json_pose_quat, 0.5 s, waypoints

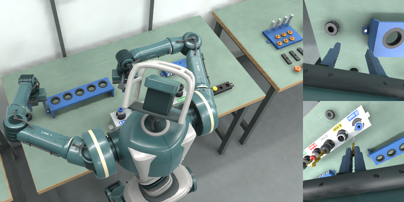R 361 -30 1060, 0 -1 -100, 35 94 -1, 7. L 540 357 897, -1 0 -100, -21 -98 0, 58. Base. Camera -484 335 2307, 49 -29 -82, -44 -89 6
{"right": {"position": [0.361, -0.030, 1.060], "rotation": [0.001, 0.178, 0.984, -0.004], "gripper": 0.007}, "left": {"position": [0.540, 0.357, 0.897], "rotation": [0.001, 0.995, -0.104, -0.003], "gripper": 0.058}, "base": [0.000, 0.000, 0.000]}

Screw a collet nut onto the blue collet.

{"right": {"position": [0.346, 0.002, 1.054], "rotation": [0.000, 0.128, 0.992, -0.002], "gripper": 0.000}, "left": {"position": [0.569, 0.420, 0.855], "rotation": [-0.001, 1.000, -0.004, -0.001]}}
